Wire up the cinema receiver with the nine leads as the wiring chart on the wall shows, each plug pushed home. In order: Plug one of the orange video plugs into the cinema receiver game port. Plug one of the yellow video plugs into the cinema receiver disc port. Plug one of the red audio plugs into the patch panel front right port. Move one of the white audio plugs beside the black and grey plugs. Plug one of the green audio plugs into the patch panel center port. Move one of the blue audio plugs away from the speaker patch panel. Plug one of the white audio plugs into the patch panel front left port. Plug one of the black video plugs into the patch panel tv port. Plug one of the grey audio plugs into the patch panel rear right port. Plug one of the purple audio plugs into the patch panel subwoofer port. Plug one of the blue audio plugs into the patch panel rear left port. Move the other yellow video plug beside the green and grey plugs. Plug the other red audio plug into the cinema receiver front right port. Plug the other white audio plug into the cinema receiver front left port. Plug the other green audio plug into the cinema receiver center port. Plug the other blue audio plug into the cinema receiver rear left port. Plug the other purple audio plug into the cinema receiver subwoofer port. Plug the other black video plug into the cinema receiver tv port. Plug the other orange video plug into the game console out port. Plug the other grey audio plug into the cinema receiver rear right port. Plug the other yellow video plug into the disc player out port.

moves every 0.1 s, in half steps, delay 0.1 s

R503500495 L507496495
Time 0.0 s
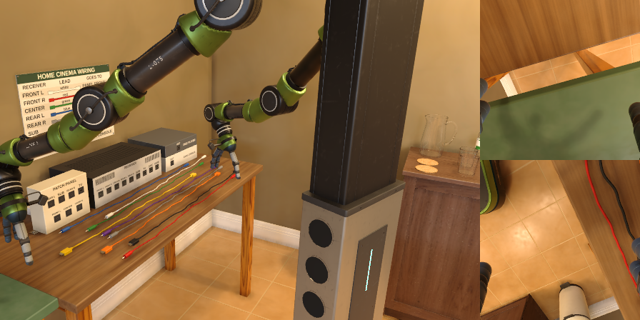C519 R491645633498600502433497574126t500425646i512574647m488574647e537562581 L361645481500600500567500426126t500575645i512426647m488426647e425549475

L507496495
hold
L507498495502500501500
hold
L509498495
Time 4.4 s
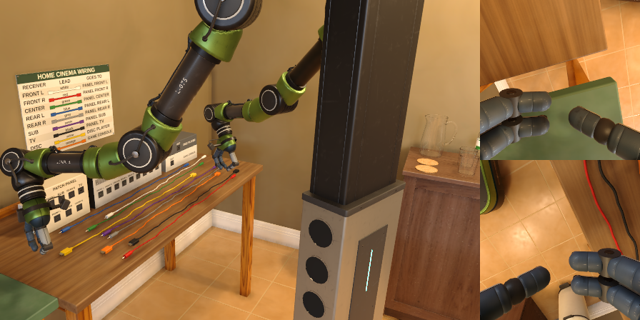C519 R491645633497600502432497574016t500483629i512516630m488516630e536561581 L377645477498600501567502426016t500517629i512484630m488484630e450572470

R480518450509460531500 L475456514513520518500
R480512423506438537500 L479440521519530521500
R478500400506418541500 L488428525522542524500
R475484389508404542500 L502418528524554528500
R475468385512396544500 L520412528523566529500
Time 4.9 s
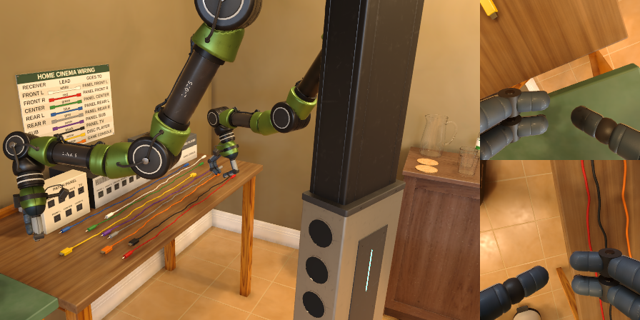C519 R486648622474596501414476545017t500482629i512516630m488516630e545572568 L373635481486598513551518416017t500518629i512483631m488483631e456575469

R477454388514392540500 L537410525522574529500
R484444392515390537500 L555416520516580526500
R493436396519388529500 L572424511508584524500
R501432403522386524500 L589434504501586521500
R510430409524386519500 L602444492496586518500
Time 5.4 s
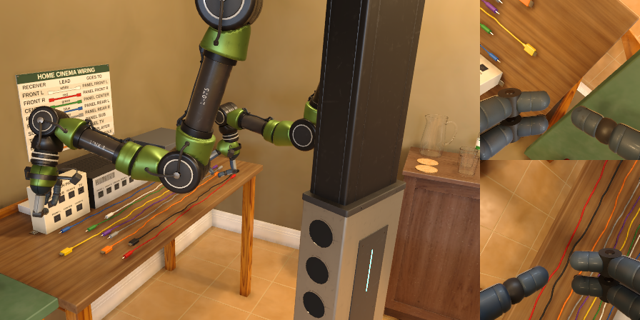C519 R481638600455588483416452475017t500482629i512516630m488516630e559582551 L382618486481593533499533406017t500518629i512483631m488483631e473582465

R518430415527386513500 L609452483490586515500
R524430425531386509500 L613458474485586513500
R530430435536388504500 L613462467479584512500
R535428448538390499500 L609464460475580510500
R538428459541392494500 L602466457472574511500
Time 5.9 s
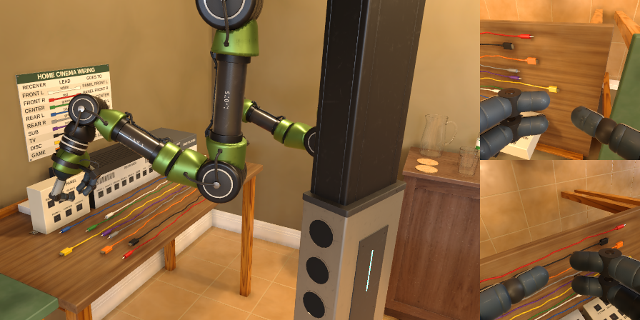C519 R486623585468590470464459416017t500482629i512516630m488516630e569584541 L404608483492594532444522420017t500518629i512483631m488483631e495585461

R537430469543400490500 L593468457473568509500
R537436480541412489500 L579470457476560508500
R530444488538428490500 L566474461479550507500
R526454493531442491500 L551478465481540506500
R518466495524460492500 L536482473484530505500
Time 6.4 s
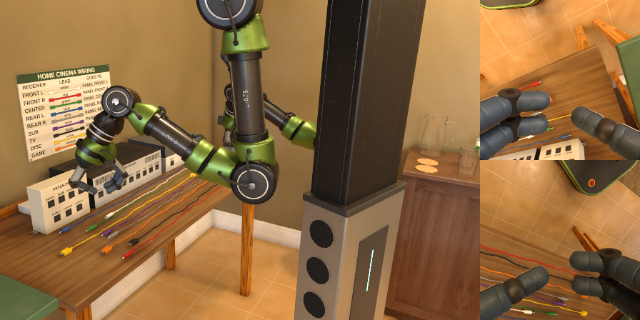C519 R493611581489598483521485403017t500482629i512516630m488516630e575585537 L421602476497598518414506449017t500518629i512483631m488483631e513584458

R511480496514476494500 L521490481
hold
hold
hold
hold
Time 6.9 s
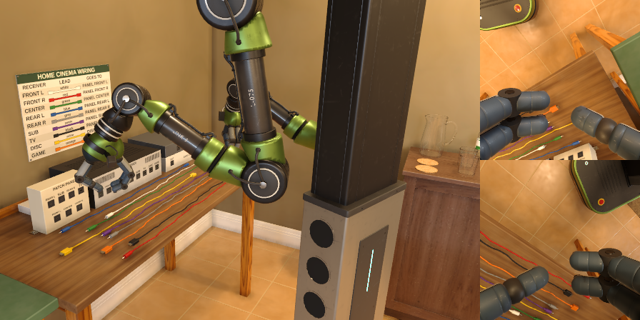C519 R495607582494599490534492406017t500482629i512516630m488516630e576585536 L425600473496599512409502458017t500518629i512483631m488483631e519583457

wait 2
R499502493
R500502491
hold
R499502493
hold
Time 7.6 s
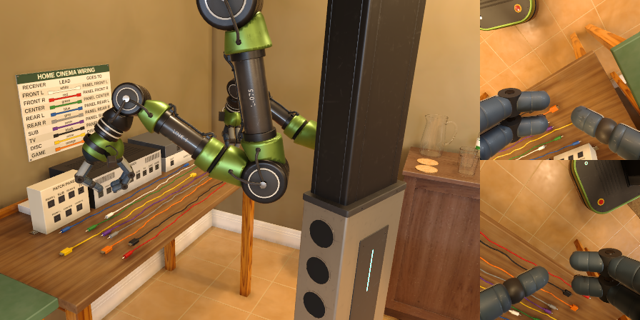C519 R495607581494599490534492406017t500482629i512516630m488516630e577585536 L425600473496599512409502458017t500518629i512483631m488483631e519583457

hold
hold
B502499503
B507497512
B515494523
B523492535
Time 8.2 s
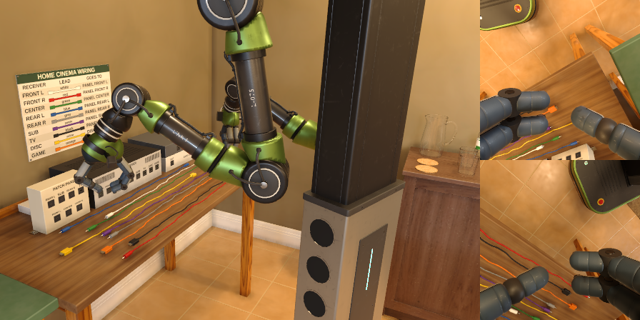C519 R493607581494599490536492407017t500482629i512516630m488516630e576585538 L425600472496599513410502455017t500518629i512483631m488483631e519583458

B530490546
B535489554
B540488562
B545486570
L501498512 B548484575
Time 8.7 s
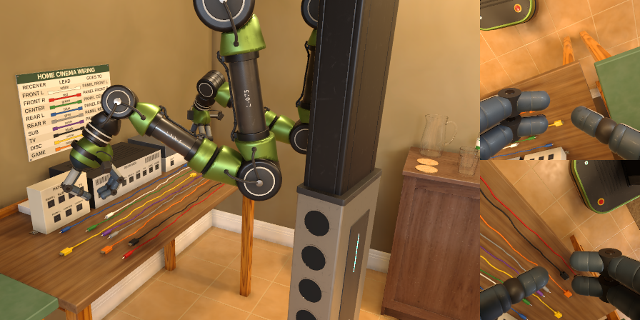C519 R465607583497599489553493416017t500482629i512516630m488516630e557585557 L420600463494599512421502439017t500518629i512483631m488483631e515583467

B550483577
B551483578
B550483577
B548484575
B545486570
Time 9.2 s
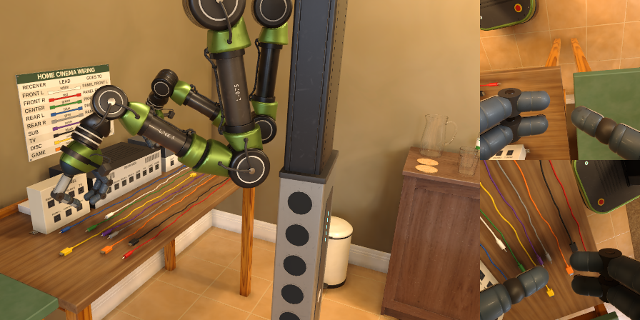C519 R426608581500599488575492435017t500482629i512516630m488516630e522585580 L417600453491599509442502419017t500518629i512483631m488483631e508583482

B541487564
B536488556
B530489547
B523492536
B516494525
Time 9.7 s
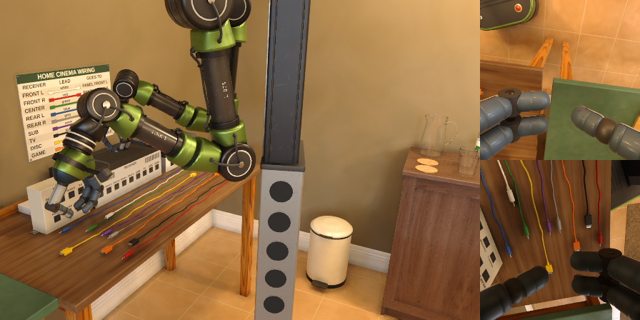C519 R398608570503599489588492452017t500482629i512516630m488516630e490585591 L417600443489599507461502408017t500518629i512483631m488483631e499583492

B508497514
hold
hold
hold
hold
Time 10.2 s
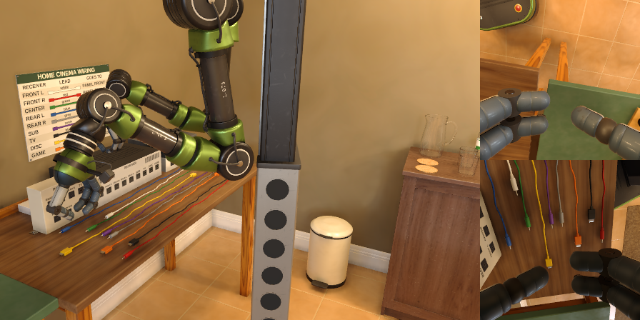C519 R395607567503599489589492456017t500482629i512516630m488516630e484585592 L418600441489599507464502407017t500518629i512483631m488483631e497583494

hold
R499502502
R502508501e500510500 L502508501e500510500
R504524500e500524500 L504524500e500524500
R504542500e502542501 L506542501e502540501
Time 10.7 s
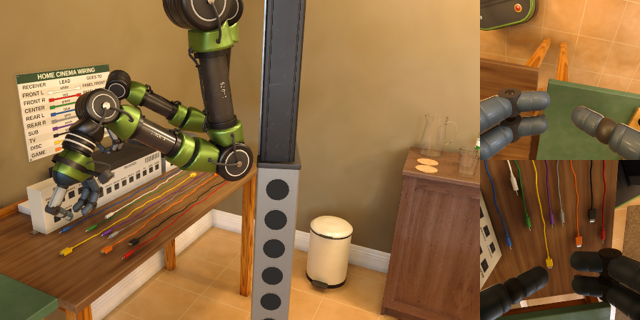C519 R394608568503599489589492455017t500482629i512516630m488516630e483585592 L418601441489599507464502407017t500518629i512483631m488483631e497583493

R504558500e504552502 L504558500e505550503
R502564501e504556502 L502564501e505554503
R502562501e502556501 L500562500e504556502
R502558501e500556500 L500558500e502556501
R502556501e500556500 L502556501e500556500
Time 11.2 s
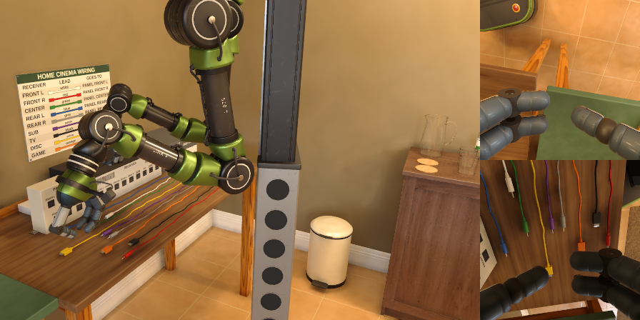C519 R395620568503599489589492456017t500482629i512516630m488516630e484595592 L418612441489599507464502407017t500518629i512483631m488483631e498592494

R502548501e496556498 L504548502e496558498
R502532501e495546497 L504532502e495548497
hold
hold
hold
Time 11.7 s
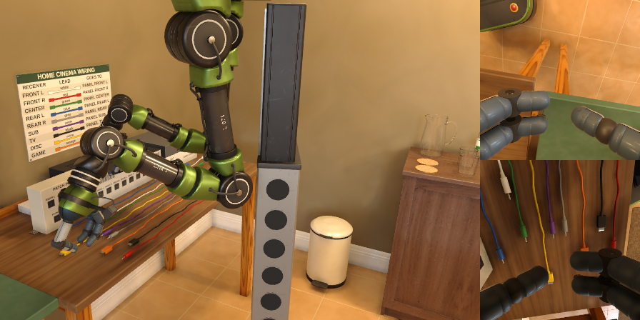C519 R395627568503599489589492456017t500482629i512516630m488516630e483604592 L418620441489599506464502407017t500518629i512483631m488483631e497602493

hold
R507508481
R511520461
R514540436 L503500499
R515562420501498503500
R517588408
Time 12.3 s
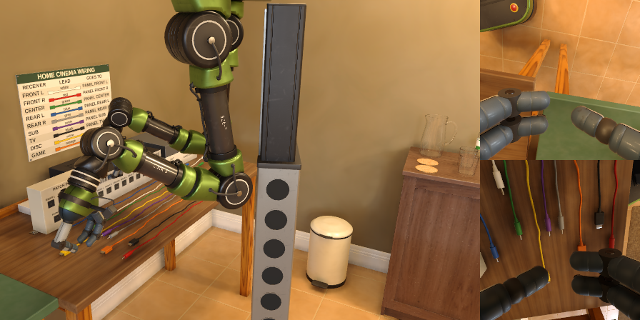C519 R395630563503599489589492456017t500482629i512516630m488516630e484605591 L418620441489599507464502407017t500518629i512483631m488483631e497603493

R519612402
R519626407501498503500
R517630417501496503500
R514622431
R512608444
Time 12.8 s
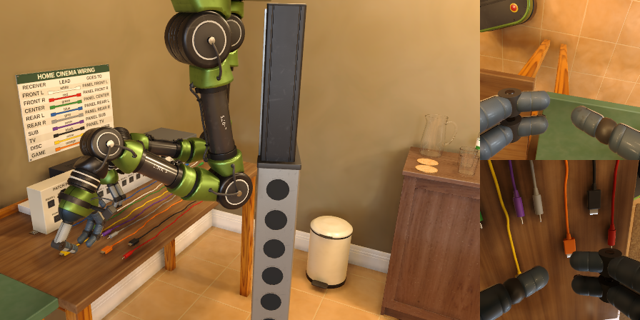C519 R398651545502600491590494457017t500482629i512516630m488516630e484605591 L418620441489599507464502407017t500518629i512483631m488483631e497603493

R510586458
R508564470
R506540483
hold
R504508497499500502500
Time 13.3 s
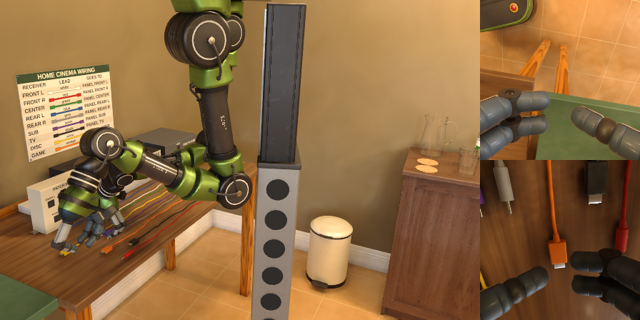C519 R400668536502600491590494458017t500482629i512516630m488516630e482605588 L418620441489599507464502407017t500518629i512483631m488483631e497603493

R502502501
hold
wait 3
R501498503
R500496504
hold
